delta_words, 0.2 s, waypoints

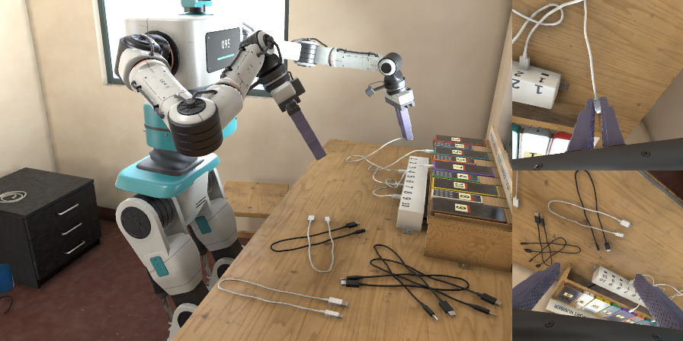R 137 333 987, 52 85 -6, -2 8 100, 128. L 520 455 1460, 35 94 4, -12 0 99, 11. Base. Camera 557, 0 37 93, 100 0 0

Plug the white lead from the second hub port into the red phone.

R right 0 L right 7 up 38 near 11 tipnear 1 cw 14 tipright 1 close 11
